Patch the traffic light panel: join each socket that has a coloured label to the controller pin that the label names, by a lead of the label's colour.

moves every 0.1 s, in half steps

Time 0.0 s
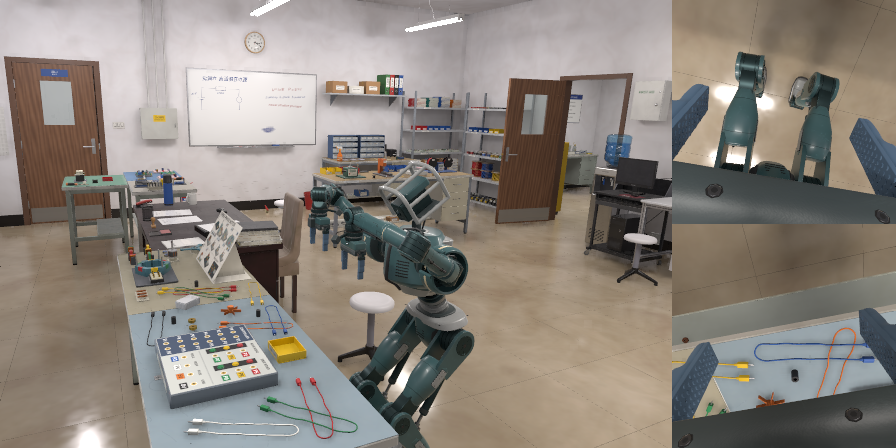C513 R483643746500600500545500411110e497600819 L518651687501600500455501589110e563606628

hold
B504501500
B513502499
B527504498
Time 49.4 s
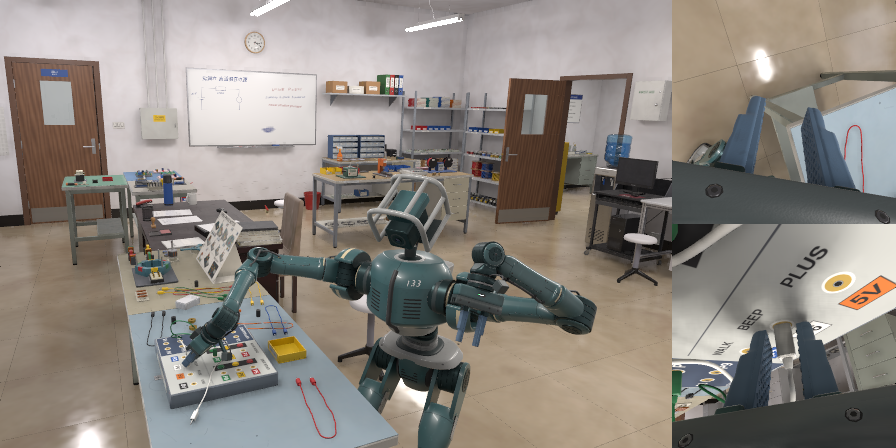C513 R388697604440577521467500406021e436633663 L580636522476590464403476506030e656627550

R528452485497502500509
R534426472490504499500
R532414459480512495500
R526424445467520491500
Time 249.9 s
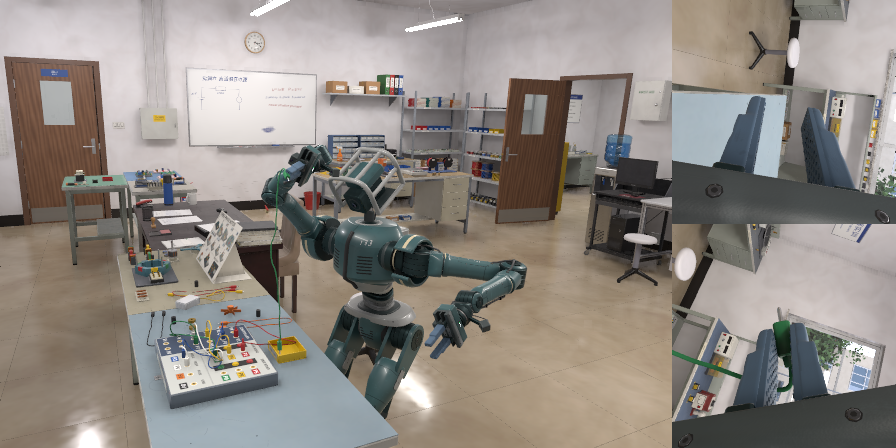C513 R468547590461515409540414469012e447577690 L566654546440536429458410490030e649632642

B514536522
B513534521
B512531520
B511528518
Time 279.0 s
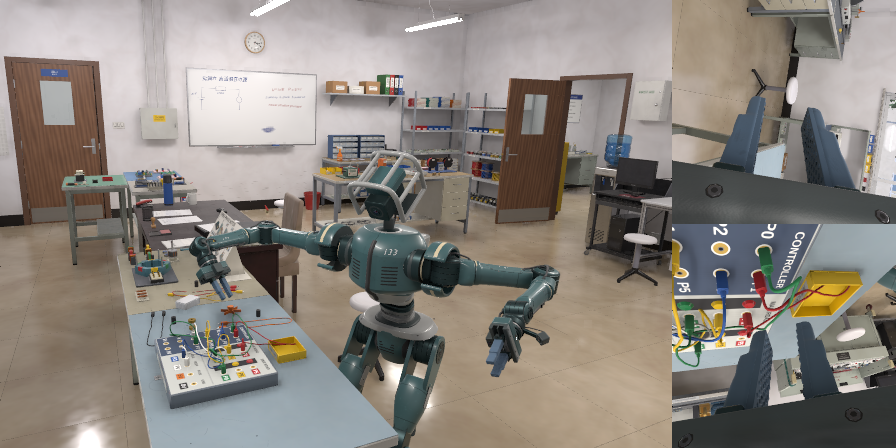C513 R405669672555574462561495579021e430629743 L598654527448536423459410485030e669633631

R497452506503484497500
R499468501501492499500
R500486500
hold
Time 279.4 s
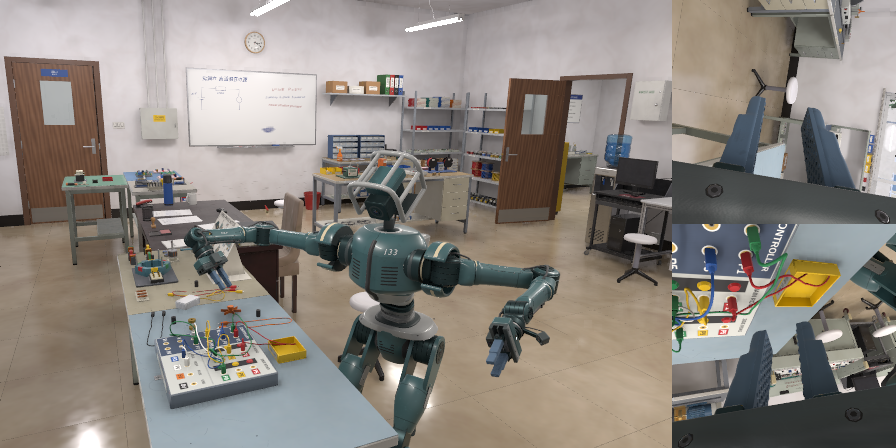C513 R405661672558574467555493583021e428629740 L598654527448536423459410485030e669633631

hold
hold
hold
R500502500
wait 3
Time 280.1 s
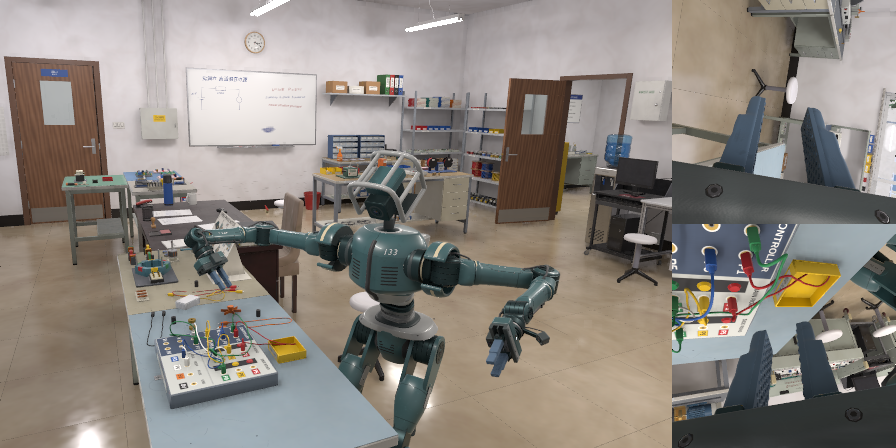C513 R405662672558574467555493583021e428629740 L598654527448536423459410485030e669633631

R506482497496496507509
R514462494491490516500
R525438491485484527500
R535424489482480537500
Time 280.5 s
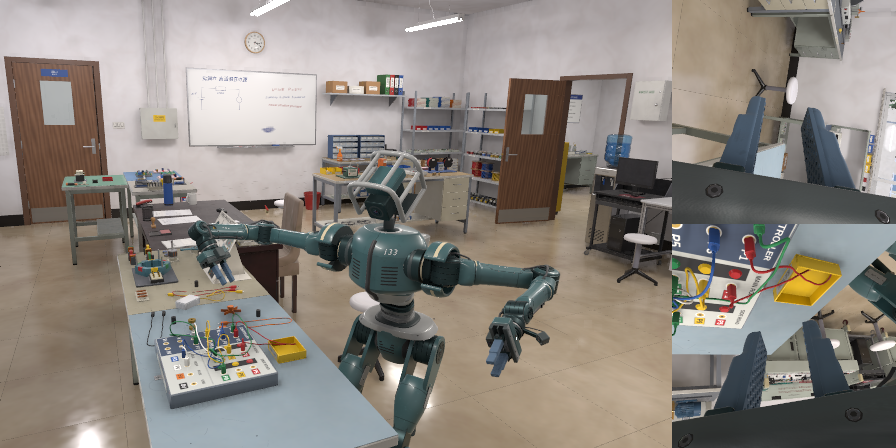C513 R408654671552578466550505587030e430628742 L598654527448536423459410485030e669633631

R543420486480478545500
R547422481481476547500
R546426474482476549500
R543432469483476550500
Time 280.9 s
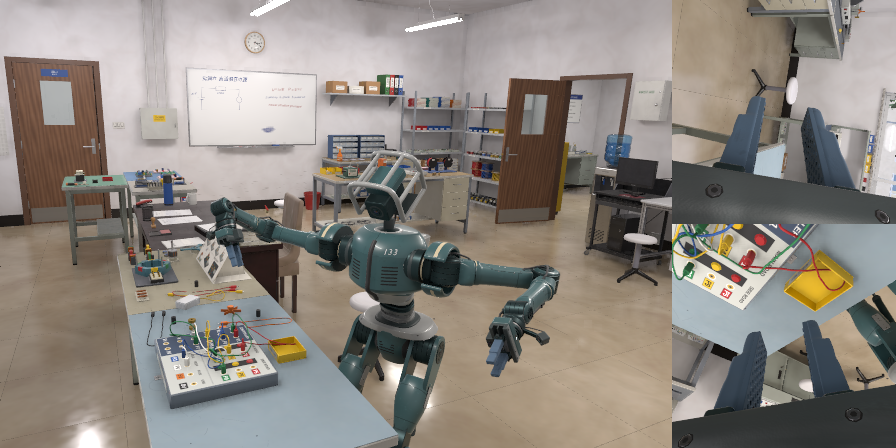C513 R417637667529587461528531591030e432626746 L598654527448536423459410485030e669633631

R541434462489476553500
R538436456494478554500
R531436446499480554500e466474428
R525440444503484552500e464464412
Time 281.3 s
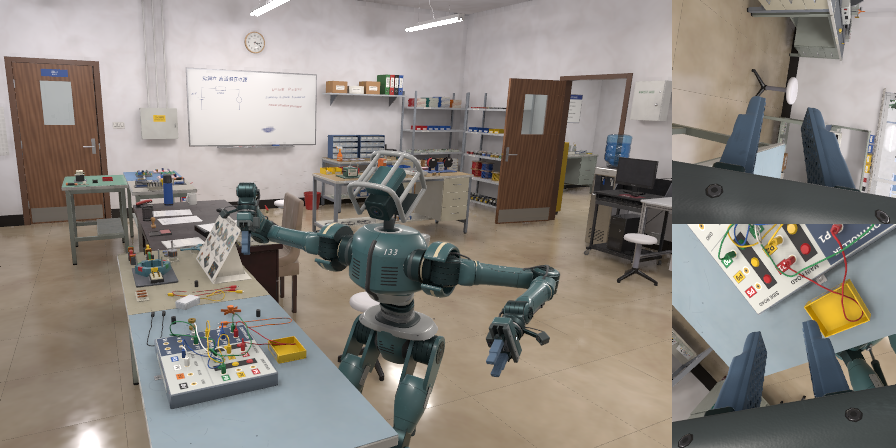C513 R425623658500591459498541591030e427624736 L598654527448536423459410485030e669633631

R518448446507488545500
R512462454507492534500
R506474467506496522500e493466452
R502486480506498514500e499472475
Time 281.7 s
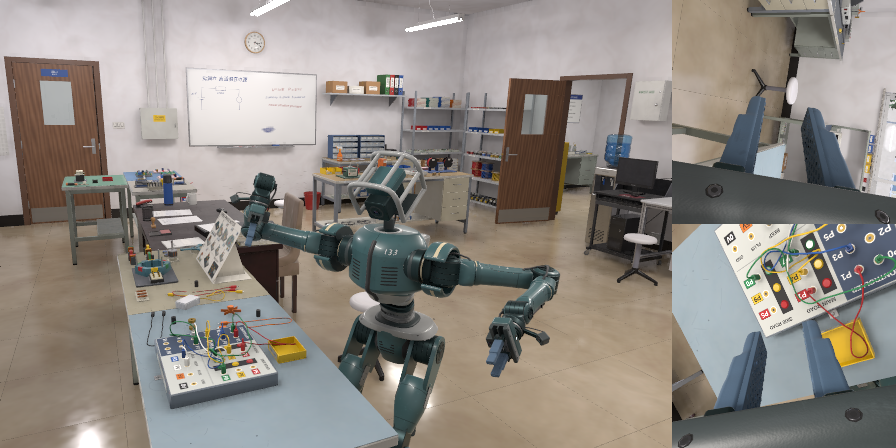C513 R428614648478590463481534592030e422616720 L598654527448536423459410485030e669633631

R501492490
R500498497
hold
hold
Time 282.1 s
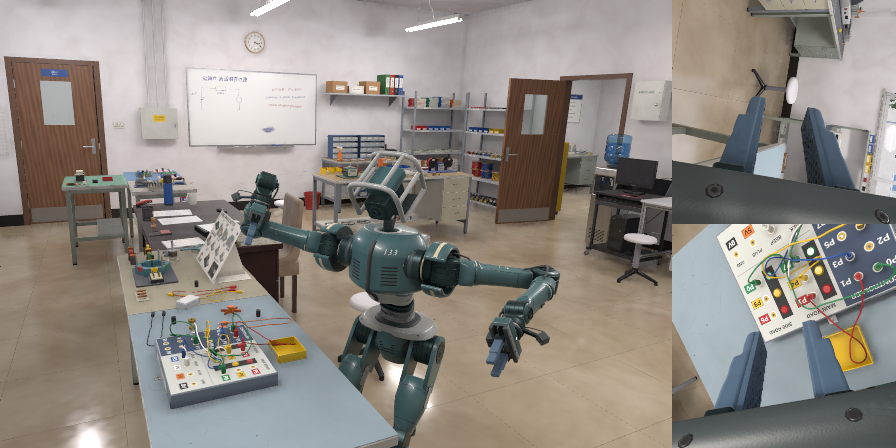C513 R428613647476590464480532593030e422614719 L598654527448536423459410485030e669633631

hold
B499497496
B498493488
B496487478
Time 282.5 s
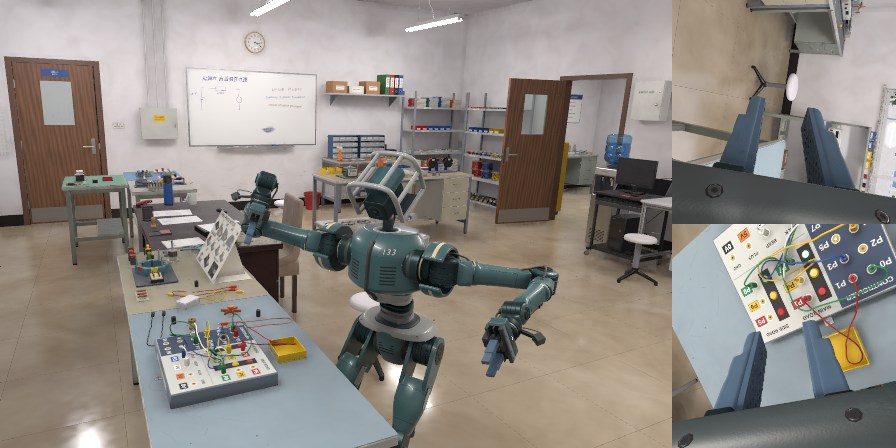C513 R426613651475590465482532593030e422614722 L593654527446536424459410486030e667633631

B494482469
B493478462
B492474455
B490470449
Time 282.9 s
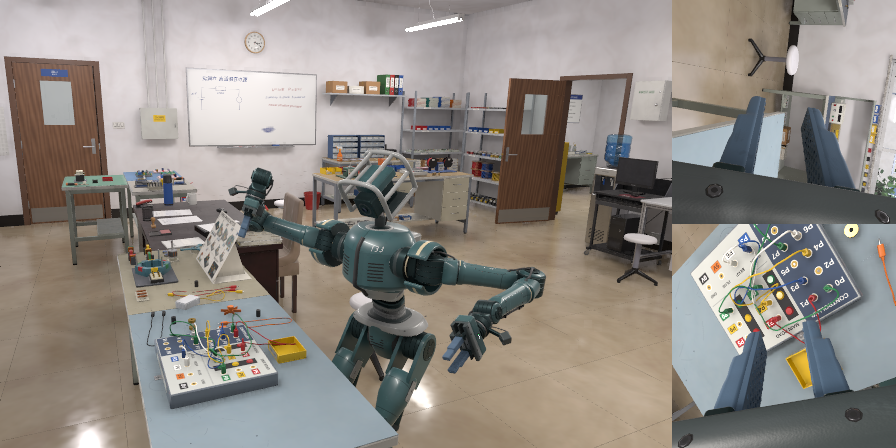C513 R417613674471590468493532595030e421614743 L568654532437536431458410491030e655633626

B488467444
B488465440
B488464438
B487464437
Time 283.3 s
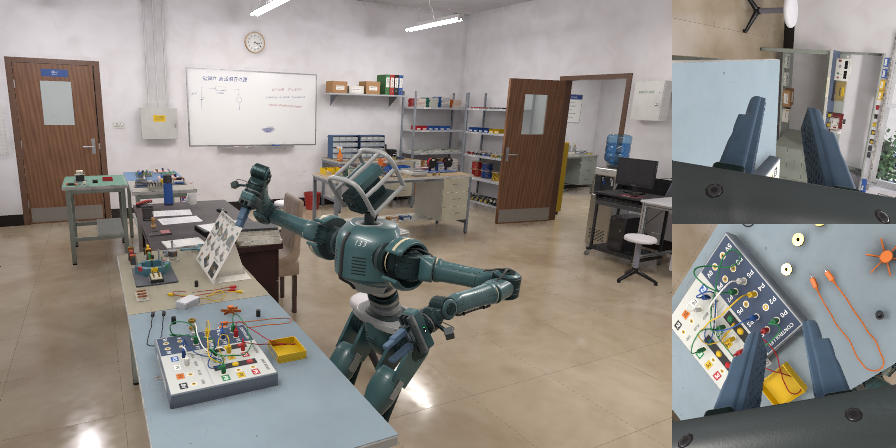C513 R409613712466590473511532594030e425614778 L531654545426536443457410499030e635633621

B487464437
B487465438
B488466441
B489469446
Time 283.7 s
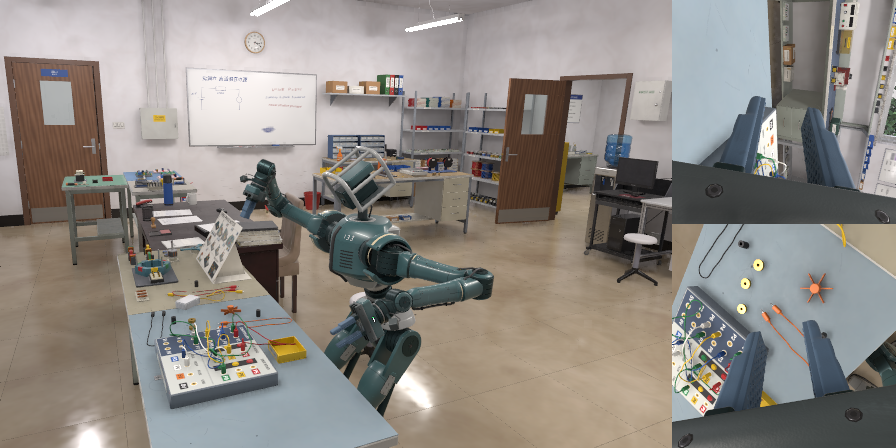C513 R408613750461590480527532591030e436614813 L498654564417536458457410507030e613633620

B490471451
B492475457
B494479464
B495484472
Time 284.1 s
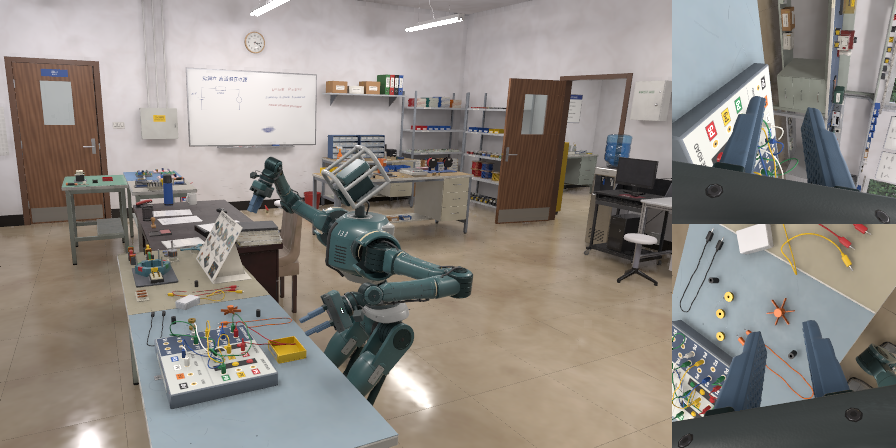C513 R411613776459590485538532587030e447614836 L477654580412536468458410512030e598633622

B496489481
B498495490
B500497495
B503495491
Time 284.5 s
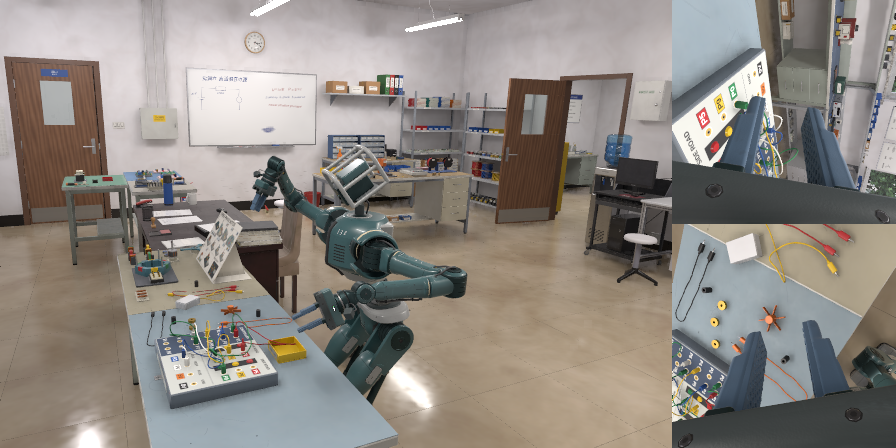C513 R412613782459590486541532586030e451614843 L473654584411536471459410513030e593633623

B507490481
B510484469
B513478459
B515473450
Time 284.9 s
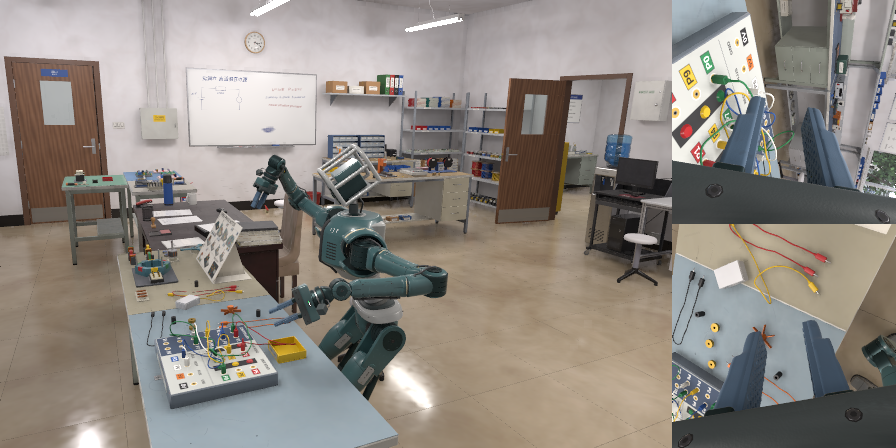C513 R411613799457590491549532581030e455614854 L451654596409536480460410517030e578633623

B517469444
B518466438
B519463433
B520462431
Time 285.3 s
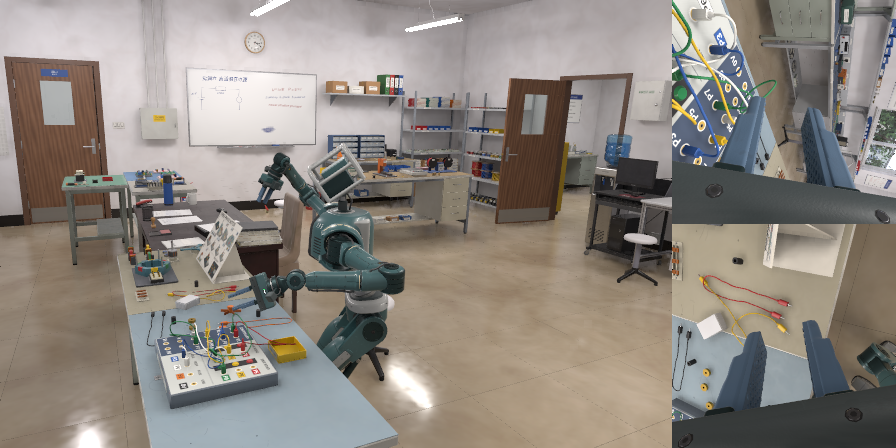C513 R413613833456590499564532570030e467614877 L415654626407536497464410525030e546633628

B520462430
B520463430
B519464433
B518466438
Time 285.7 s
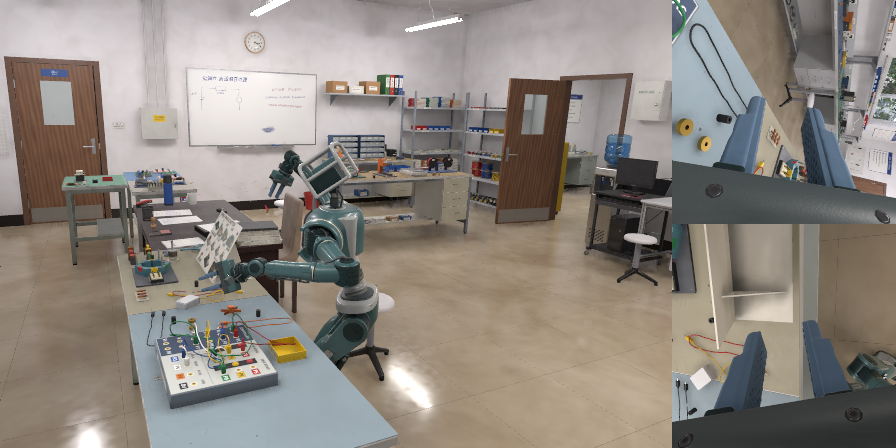C513 R423613868457590507577532556030e485614900 L383654665408536516470410531030e511633640

B516470444
B515474450
B512478459
B510483469
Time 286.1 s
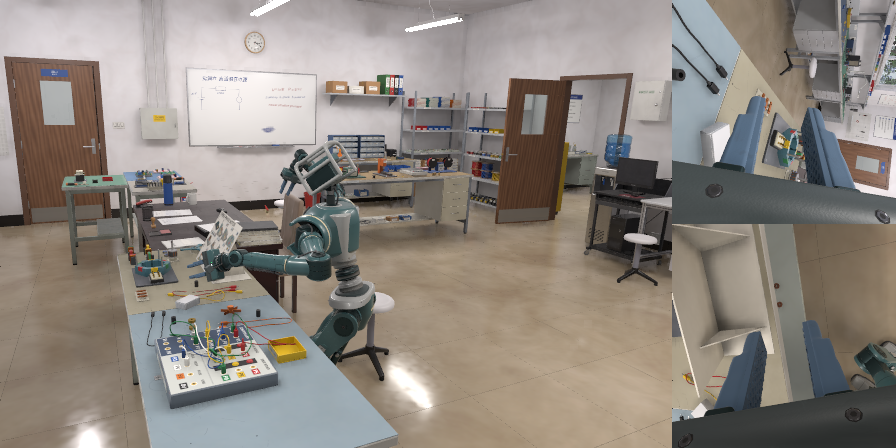C513 R433613888458590513583532546030e501614914 L367654692411536528474410535030e487633653

B507489479
B503495490
hold
hold
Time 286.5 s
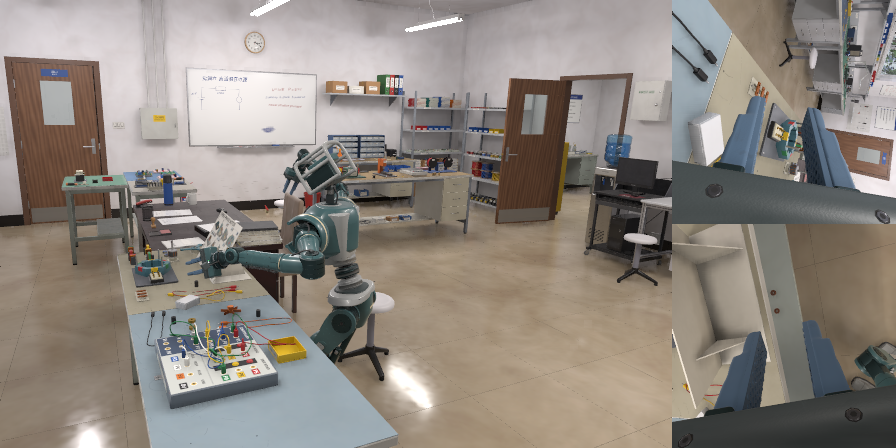C513 R437613894459590514585532542030e505614918 L363654700412536531476410536030e482633657

hold
hold
hold
hold
L492516509500502492500
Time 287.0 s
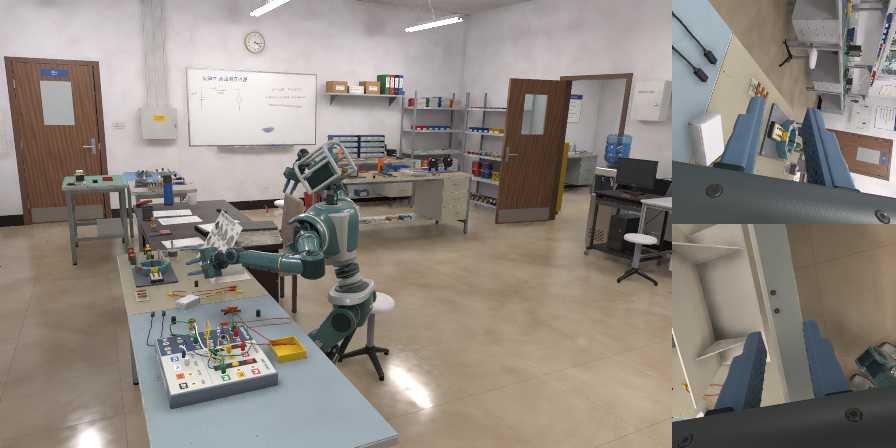C513 R437613894459590515585532542030e505614918 L363654700412536531476410536030e482633657

L482536519499506483500
L472560534499510472500
L469576548500514462500
L474582560497518456500
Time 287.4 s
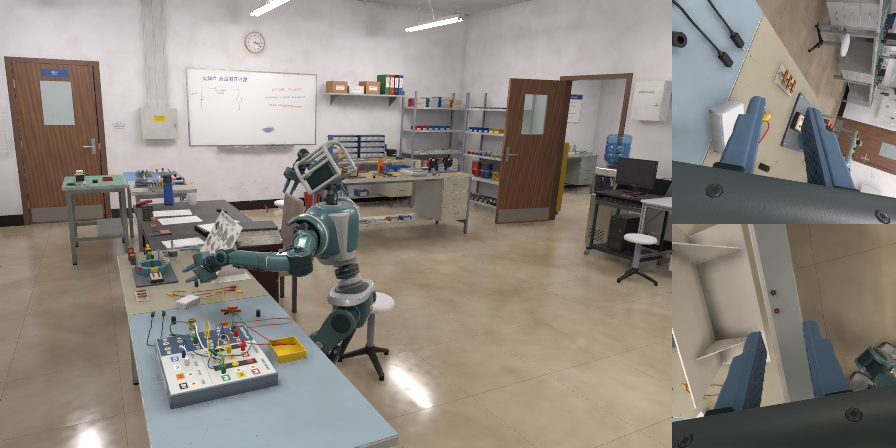C513 R437613894459590515585532542030e505614918 L358666707423552537461416538030e468630656

L481580567494522454500
L491574571493524455500
L499568575493526455500
L507558575491528456500
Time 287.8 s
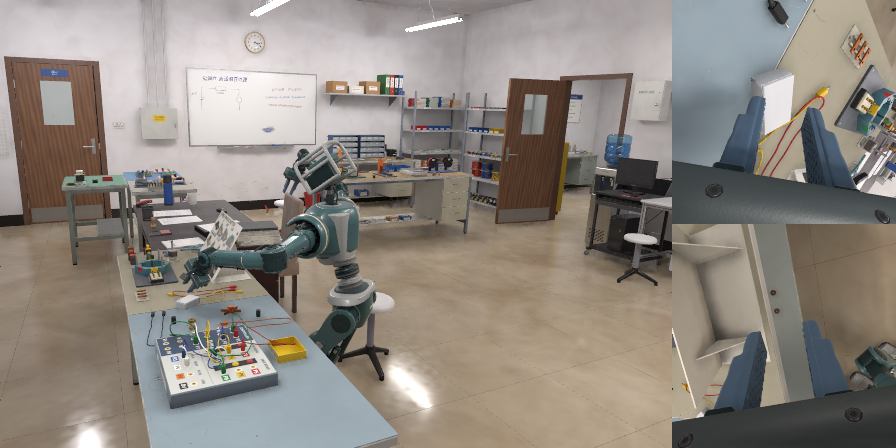C513 R437613894459590515585532542030e505614918 L356682722453576545443434550030e446629660

L516552577490530455500
L523542581488532457500
L527532580488534457500e406502557
L534522578488536457500e412500566
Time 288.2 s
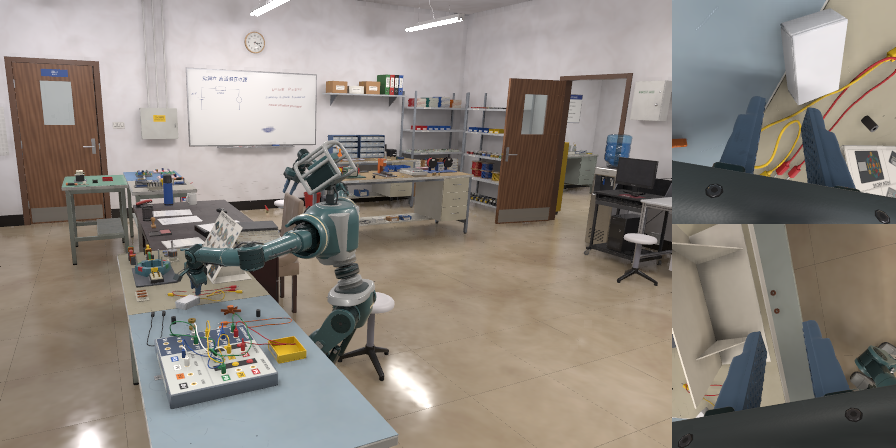C513 R437613894459590515585532542030e505614918 L360691739491589546440459568030e425631671

L537510578489536459500e415500574
L541500579489536459500e421496579
L543490578490538461500
L545478578492538462500
